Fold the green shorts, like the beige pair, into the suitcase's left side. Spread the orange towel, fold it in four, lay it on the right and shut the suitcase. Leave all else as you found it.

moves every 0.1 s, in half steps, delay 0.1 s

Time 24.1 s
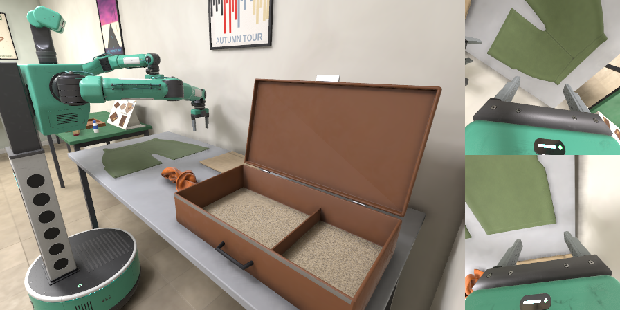C520 R447596641500600500571500571085e425525551 L373547661500600500402500519089e285495690

R505516507500500500496 L471548549500468500496
R505518507 L474550548500470500500
R505518505500500498496 L474552548500470500497
R505518505 L476552546500468500500
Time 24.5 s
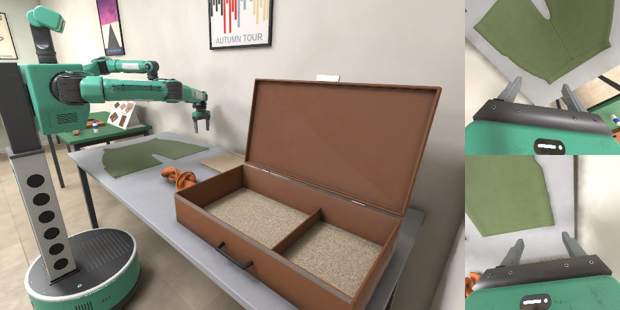C520 R448601642500600500571500571077e423527554 L368558672500600500400500496082e278500694

R505516505500500500496 L475554542500468500497
R505516505 L477554542500468498500
R505516503500500500496 L477558540500468500496
R503518503 L480558539502468500500
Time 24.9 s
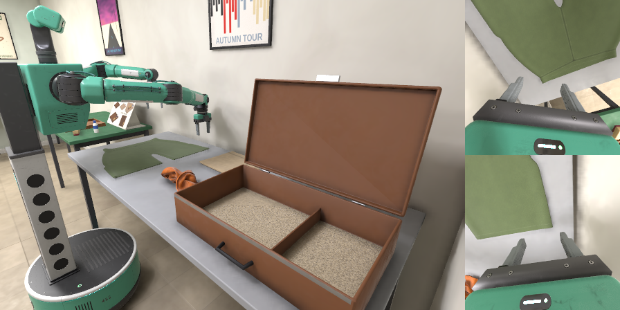C520 R450605644500600500571500571069e422530557 L363571681500600499404500472075e272507697

R503518505 L480558537502470500497
R503518505 L482558537500470500500e489526506
R503518503500500500495 L482560535500470500496e491524504
R502520502 L483560533500472498500
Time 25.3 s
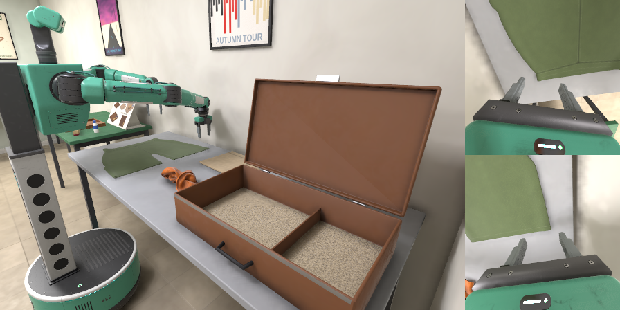C520 R451609645500600500571501571064e420533560 L359584690500600500413499451068e268512699

R502518502500500498497 L483562531500474498496
R502518502 L486568530500480500500
R502518502 L486572528500486500496
R502520502 L488576526502486500500
